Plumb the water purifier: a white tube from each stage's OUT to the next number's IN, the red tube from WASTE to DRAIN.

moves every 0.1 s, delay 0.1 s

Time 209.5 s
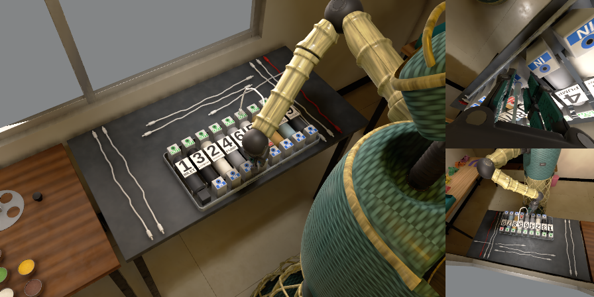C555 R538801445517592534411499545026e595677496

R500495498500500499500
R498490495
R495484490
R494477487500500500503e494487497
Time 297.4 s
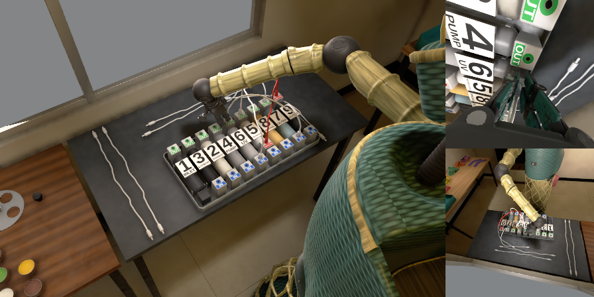C555 R504801495532592521446500584012e592695470

R499499501
hold
hold
R500500500500500500500
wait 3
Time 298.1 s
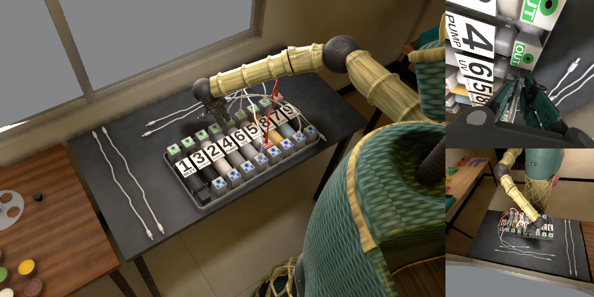C555 R504801495532592521446500584012e592695470

R500500500500500500514
hold
hold
hold
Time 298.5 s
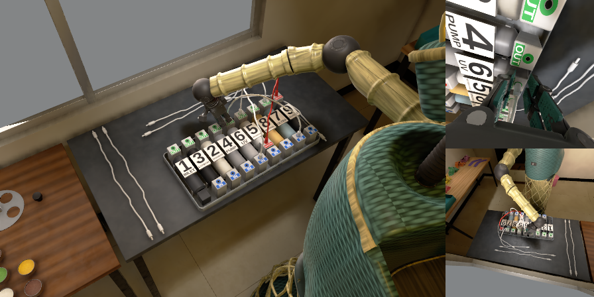C555 R504801495532592521446500584026e592695470

R499498500
R498495500
R496490498
R492484495
R489477492500499501503e496487499
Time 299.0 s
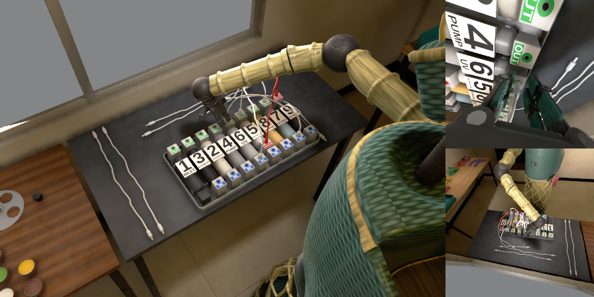C555 R503799495532593521446500584026e592693470

R489468490e499482500
R494460489500497500500
R502455491499495500500e511470505
R512450494499493500500e523466509
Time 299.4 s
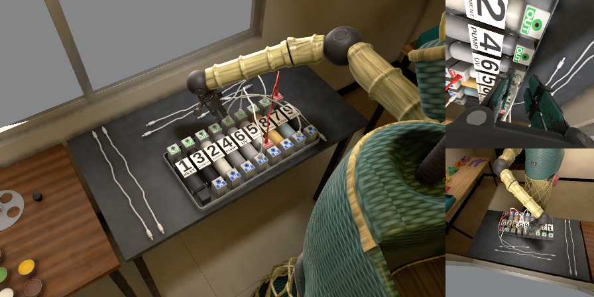C555 R499786491531593522444499583029e591684470

R521447498499492500500e532463511
R526445500499491501500e535458510
R528445499499490501500e539460509
R531447499498489501500e544463508
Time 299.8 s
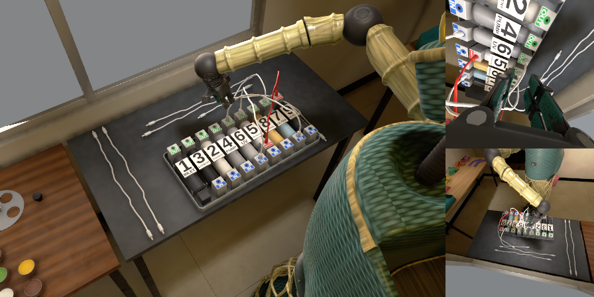C555 R507763490527593524435499576029e604668474

R538456500497487501500e554471509
R546466500495484503500e562477509
R554477501493481504500e574486509
R560487501490479505503e581488505
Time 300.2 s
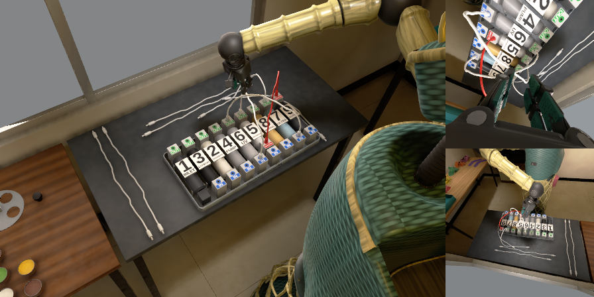C555 R523744489518595525421499561029e627654477

R563497501487478505500e579476496
R563505501485478505503e574477491
R559513502483479505500
R555523503481480504500
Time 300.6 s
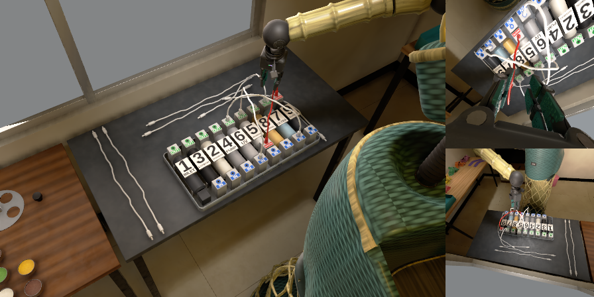C555 R549741488504599512405499532033e660646476

R551533505480481503500e552542501
R547540505479483501503e542545501
R544543504479484500500e529545501
R542543504478484499500e516543502
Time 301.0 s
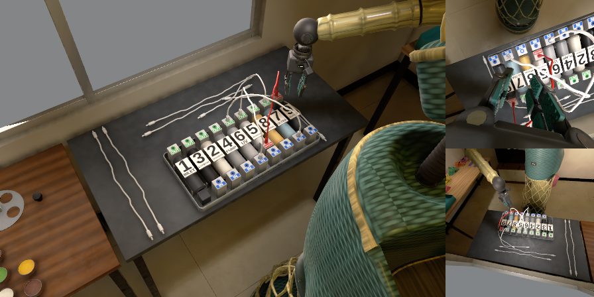C555 R571754489498599483400499504037e684661475

R541544504477484497500e507544503
R540545505476484495503e495543505
R539546505475484494500e485541507
R538545506474484492500e475540507
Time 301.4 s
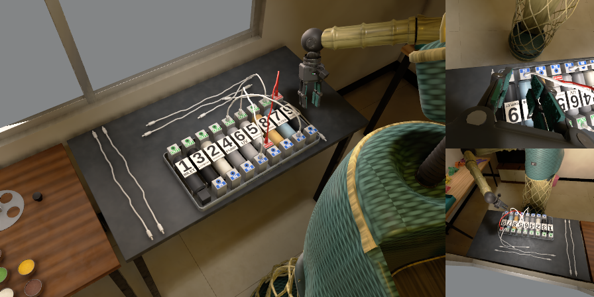C555 R590773491509587451402499481040e688680476

R537546505474484489500e463539508
R533545504475485488504e447528510
R528543504478487488500e438517509
R522539504483489490500e436515507
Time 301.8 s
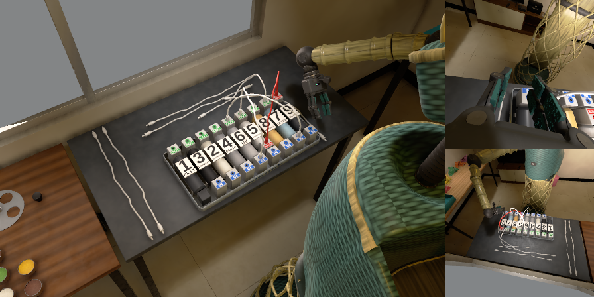C555 R606793493532559426409498460044e673696480

R515534502488491492500e445513502
R509526501494494495500e457510501
R503517501498497497500e473504499
R500509501e485499499
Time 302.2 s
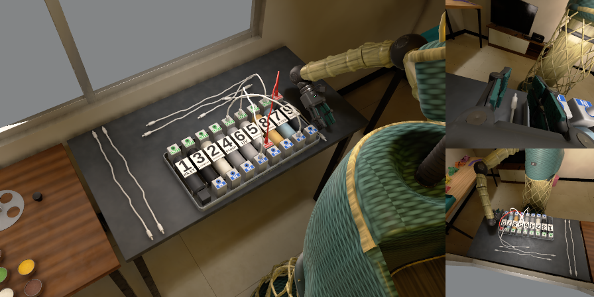C555 R614807494546539420414498450044e651702481

hold
hold
hold
hold
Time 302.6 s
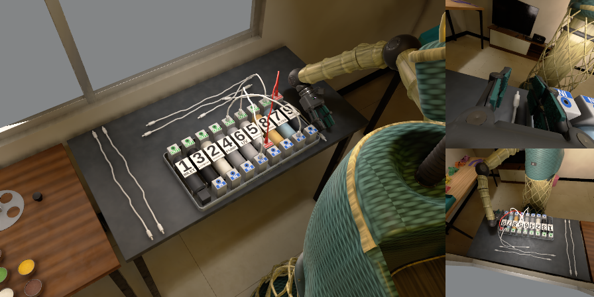C555 R614810494547538420414499449044e646702482

hold
R499507499501500500489e491500500
R498514498501500499479e483503499
R496518497e484510498
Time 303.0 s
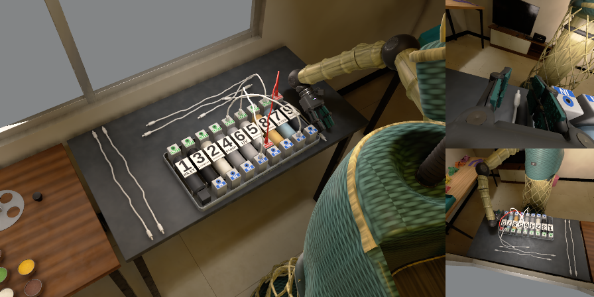C555 R614812494547539421414500449036e645702482

R496519498500499500500
R499517498
R500513499
R500508500
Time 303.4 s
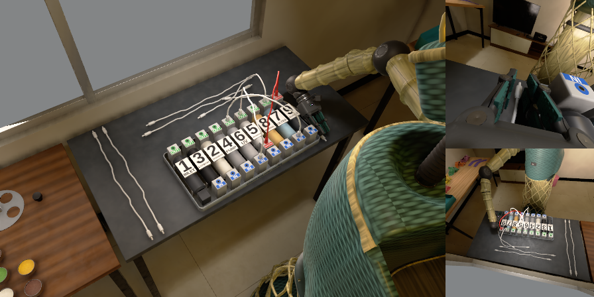C555 R613819493548538421415500448023e640707480

R499504500
hold
hold
R500502499500500501490
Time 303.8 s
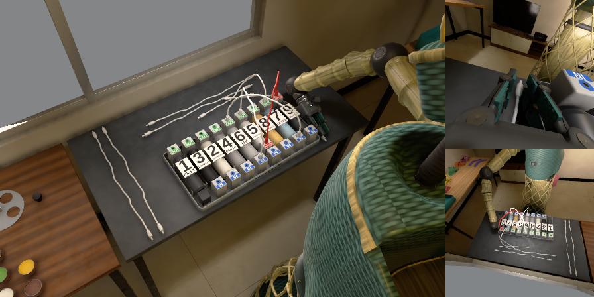C555 R613820493548538421415500448022e639709480

R500502499501500501490
R500502499501500500490
R499502499500500500486
hold
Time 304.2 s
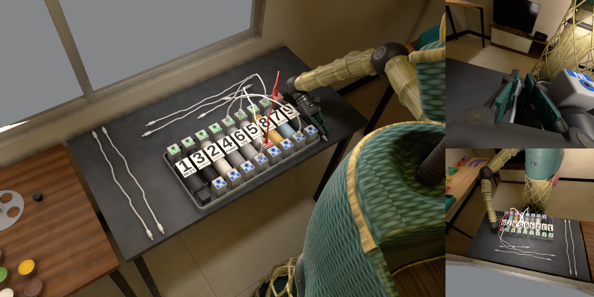C555 R613820494548538421415501448013e639709480

hold
hold
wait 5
R500498499
R500493500
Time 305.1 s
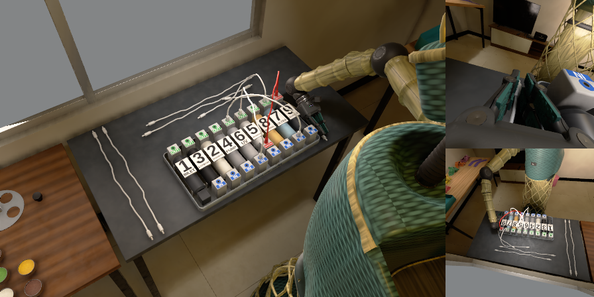C555 R613820494548538421415501448012e639709480

R503485502501499501500
R506479506502498502500
R514477513505496504500e518469504
R523478521508494506500e525465504
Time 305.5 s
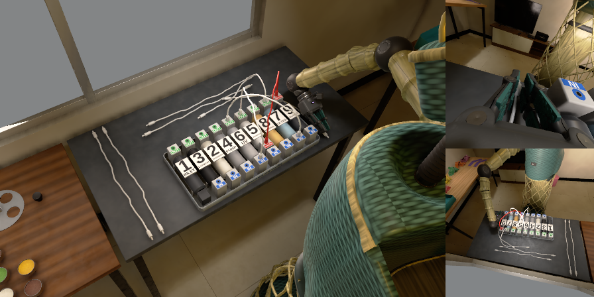C555 R614815495549540423415500447012e641702481

R533481530512491508500e531461503
R539484535514489510500e535461502
R542486538514488512500e538462499
R543487539514487513500e542464496
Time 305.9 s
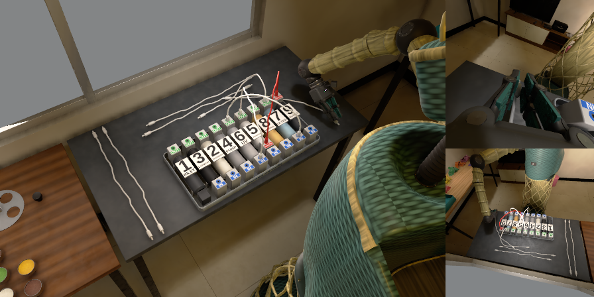C555 R627807506552558437423500436012e654686482

R544488540513487513500e545468493
R544488540513487514500e547472491
R544488540512488515500e550476488
R544487540511488515500e553482485
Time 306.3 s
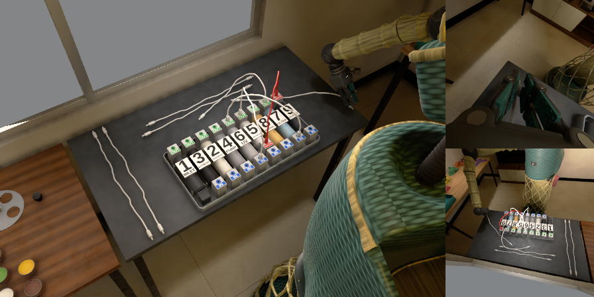C555 R647802523548578460436500423012e673673480

R545488541511487516500
R545489541511487516500
R545489541509488517500e552500480
R545489542508488517500e550508479
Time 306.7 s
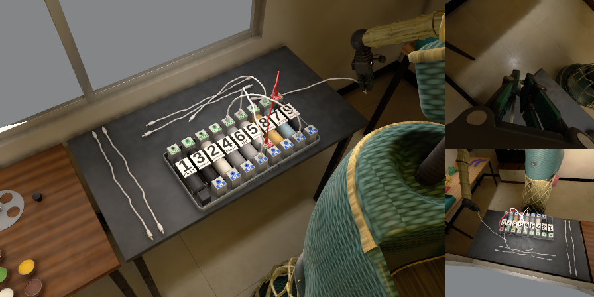C555 R666797541533593482452500412012e695667472

R545490542508488518500e545515481
R544491542507487518500e538520482
R542491538506488517500e531525485
R537492531506490517500
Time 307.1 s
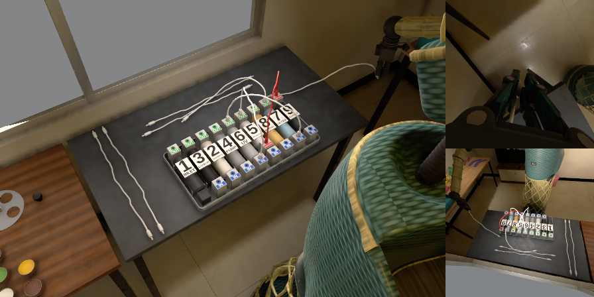C555 R686793559509600496470499405012e714673464

R526493514505494515500
R512495495503499512500
R496496472502503509500
R485497455502506507500
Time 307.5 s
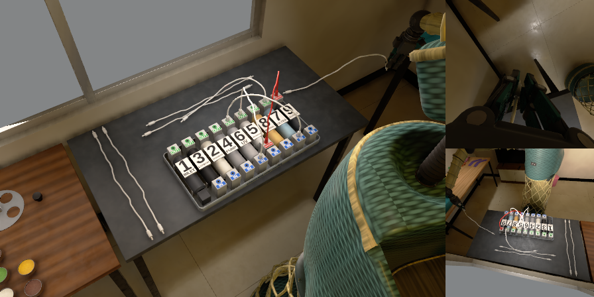C555 R698790566488599503479501402012e725680458

R479498445501508506500e541489464
R477499442501509506500
R477500442501509506500
R476500442500509506500
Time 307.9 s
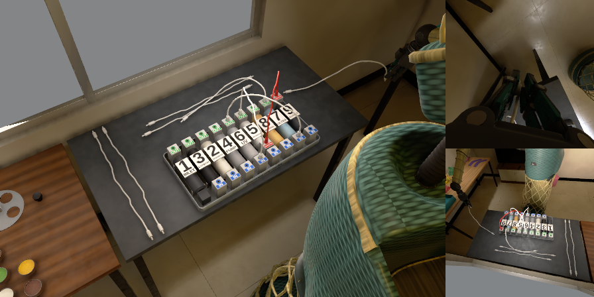C555 R690790544480598509468502405012e741674442

R476500441500509506500e530499464
R476500441501509505500e528504465
R474500444501509505500
R470500449501510505500
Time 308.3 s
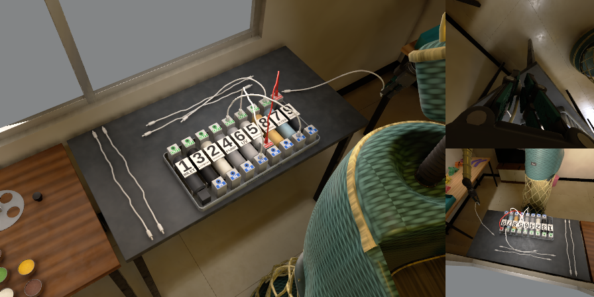C555 R679790519474595515455501411012e754673427

R462501457501510504500
R454500466501509502500e496500505
R447500473500509501500e486497520
R442499479500510501500e477496531
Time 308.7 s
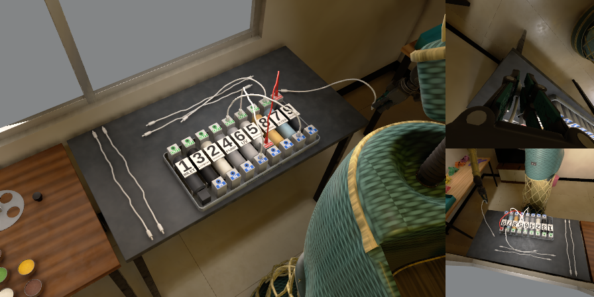C555 R663790500471593521443501418012e757673422

R440498481500510502500
R440499481500510502500
R440499482501510501500e466502539
R439499482501511501500e462508540
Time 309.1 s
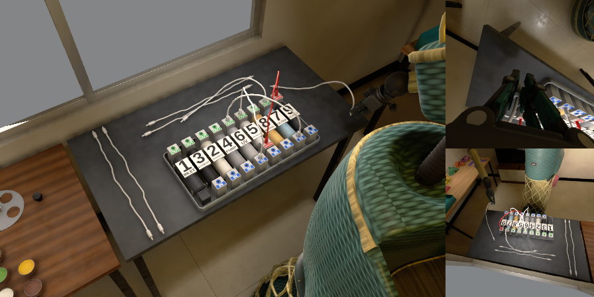C555 R638789492474593525431500428012e746671437

R440499482500511501500e459511539
R442499482500510501500e455510538
R449502484501508502500
R459505488501507502500
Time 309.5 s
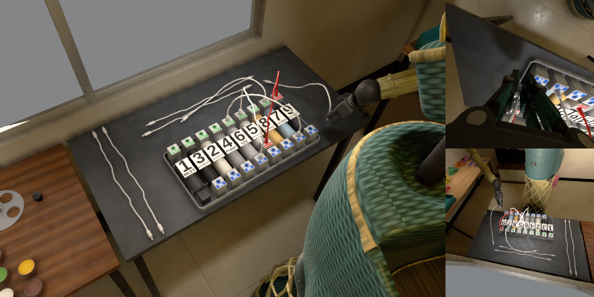C555 R612789485478593530420501440012e727675455

R474508492500505501500
R486509495
R494508498
R498506499
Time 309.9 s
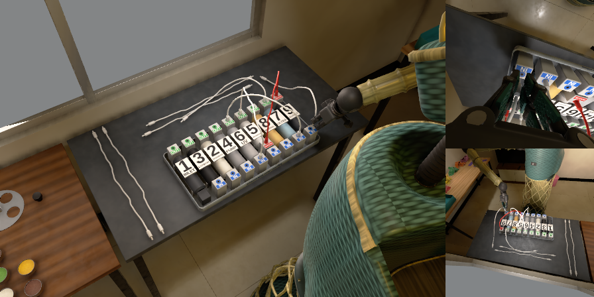C555 R599792481479592532416500446012e715679464

hold
R500500500
hold
hold
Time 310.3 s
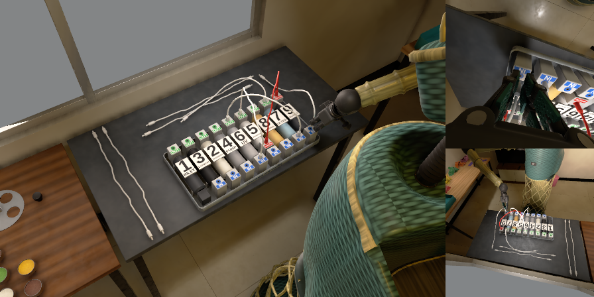C555 R599794481479592532416500445012e715681464

hold
hold
hold
R500501500
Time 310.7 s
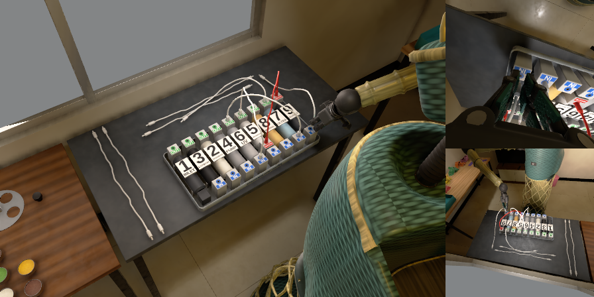C555 R599794481479592532416500445012e715680464

R500503499
R499505499
R499506499
R499506500
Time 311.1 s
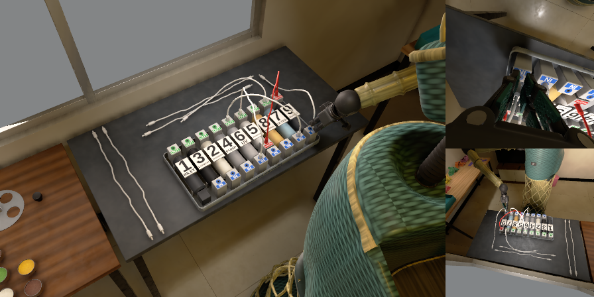C555 R599795481479592532416500445012e714681464

R499505500
R500505500
R500505500
R499505500
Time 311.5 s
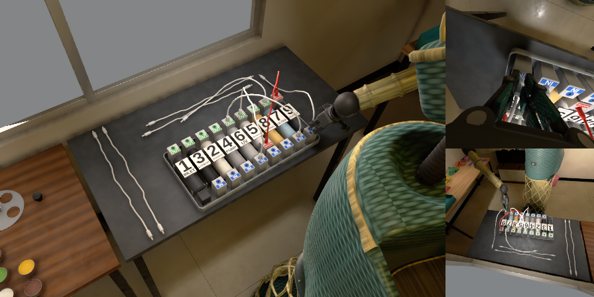C555 R599798481479592532416500445012e714683465

R499506500
R500506500
R500507500499501499500
R500509500
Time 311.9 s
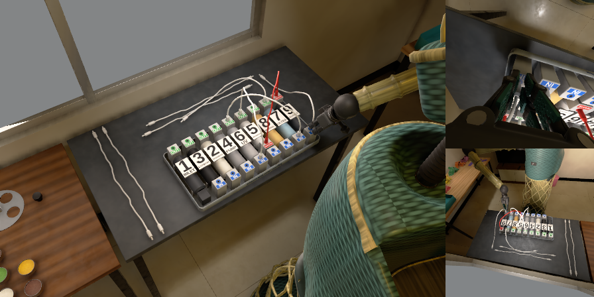C555 R599799481479592533416500446012e713684465

R500509499
R501509499498500499500
R501510499
R501511499
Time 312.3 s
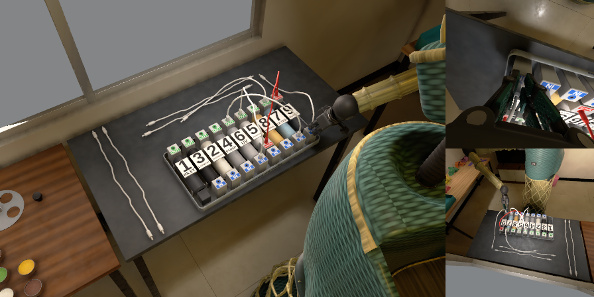C555 R599800481479592532416500446012e713685465

R501512499497500498500
R501513499
R501515499497500497500
R501515499
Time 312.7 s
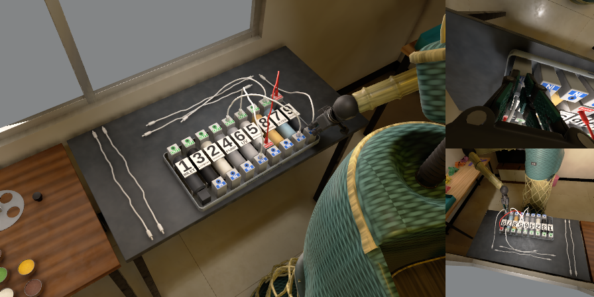C555 R599801481479592532416500446012e713685465

R501514499
R501515499e496509502
R501516499e497509502
R501518499e494505504
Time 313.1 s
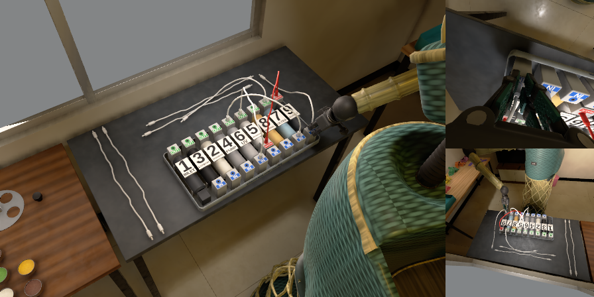C555 R599801481479592533416501446012e713686466

R501519499e493506504
R499501501500500500500
hold
hold
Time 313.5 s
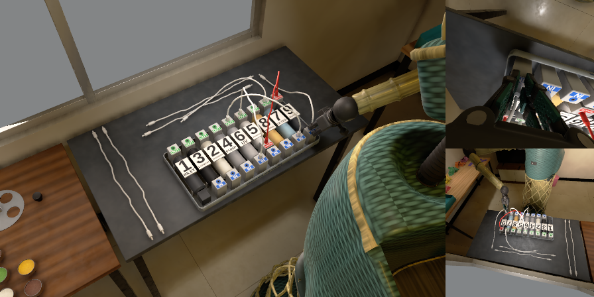C555 R599801481479592534416500446012e713687465

hold
R499501501
hold
hold
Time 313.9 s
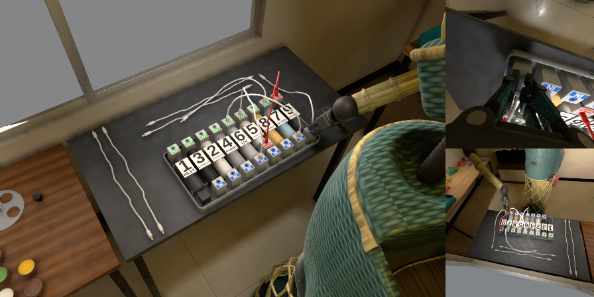C555 R598801481479592533416500446012e713687465

R499499501
R499498501
hold
R499498501500500500500
hold
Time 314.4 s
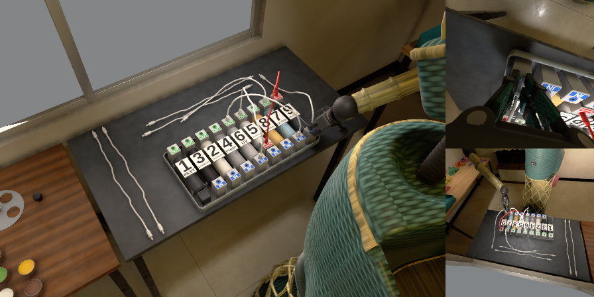C555 R598801481479592533416500446012e713686465

hold
R500500500500500500500
hold
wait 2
R499500500500500500514
